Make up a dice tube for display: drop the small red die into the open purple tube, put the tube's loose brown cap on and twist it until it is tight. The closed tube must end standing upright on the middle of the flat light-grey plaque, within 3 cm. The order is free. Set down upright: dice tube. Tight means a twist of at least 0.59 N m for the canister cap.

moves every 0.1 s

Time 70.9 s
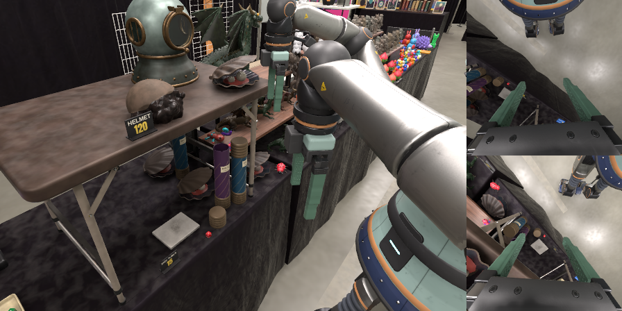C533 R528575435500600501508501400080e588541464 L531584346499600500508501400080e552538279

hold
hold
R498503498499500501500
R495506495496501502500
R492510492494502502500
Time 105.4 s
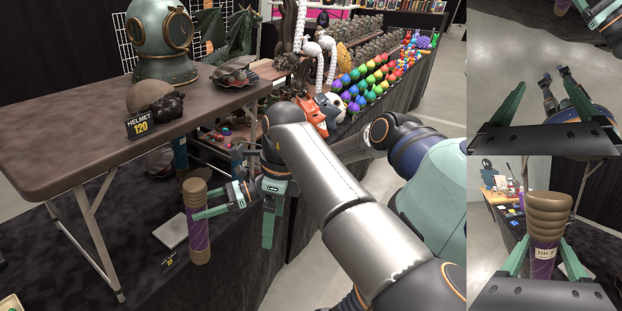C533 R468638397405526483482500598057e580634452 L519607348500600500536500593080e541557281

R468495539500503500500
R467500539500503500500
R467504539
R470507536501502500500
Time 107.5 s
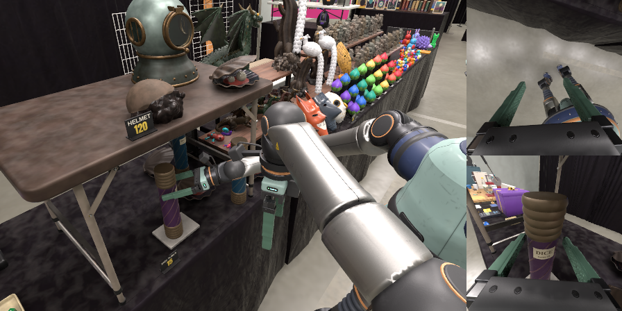C533 R442647429404526490489500599079e568625455 L519607348500600500536500593080e541557281

hold
R501500500
R507499501
R514497502e513504506
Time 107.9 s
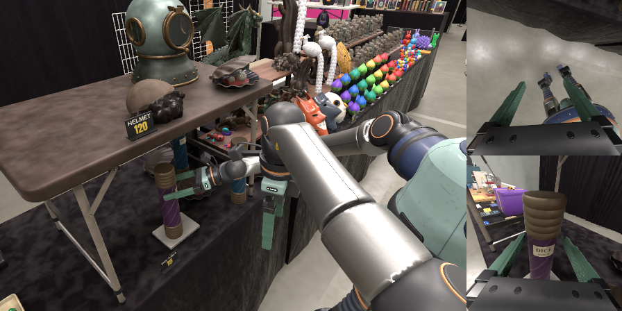C533 R444647430404526490490500599079e569625455 L519607348500600500536500593080e541557281

R523494503
R530493504
R533492505
R533494505500501500500
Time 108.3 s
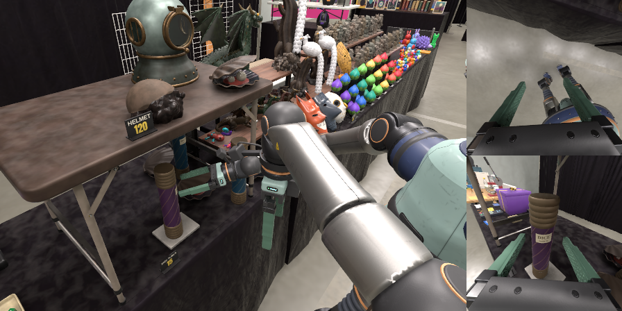C533 R457644431404526490489500599079e580625461 L519607348500600500536500593080e541558281

R528494504
R523495503
R516497502
R511498502
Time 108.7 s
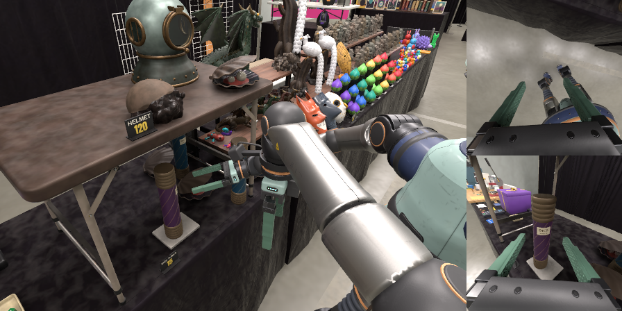C533 R466643432404526490490500599079e589623465 L519607348500600500536500593080e541558281

hold
hold
R500500500
hold
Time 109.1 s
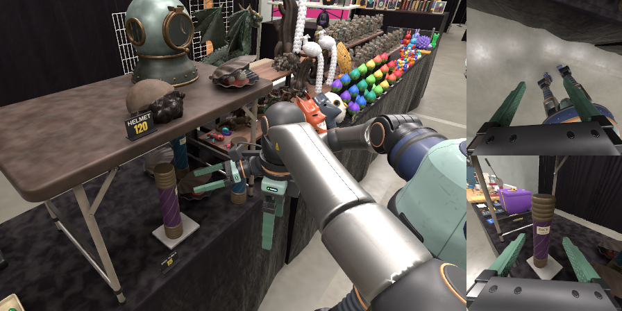C533 R467642432404526490490500599079e591622466 L519607348500600500536500593080e541558281

hold
hold
hold
hold
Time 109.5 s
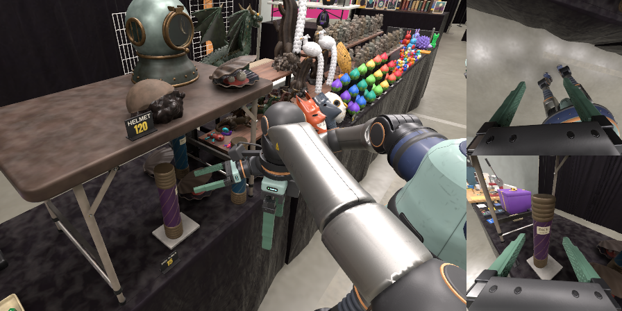C533 R467642432404526490490500599079e591622466 L519607348500600500536500593080e541558281

done
